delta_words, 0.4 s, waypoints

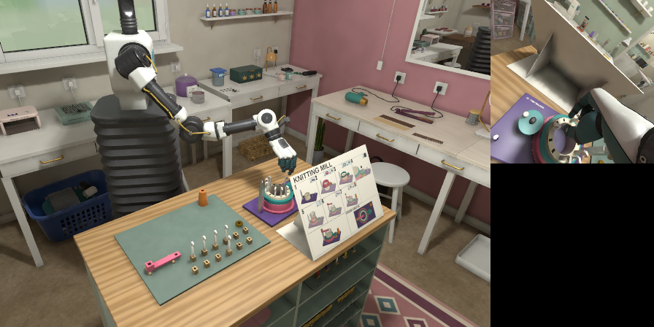R 183 712 1164, 4 100 -3, 66 -5 -75, 5, tips 15 32 125, 15 62 126, 7 43 74, -10 40 65, -22 39 59. Base. Camera 1672, 1 51 86, 100 -2 0

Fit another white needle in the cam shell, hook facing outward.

R left 10 up 19 near 33 tipaway 0 close 1t500500500i500500499m500500500r500500501l500500500 B500500500
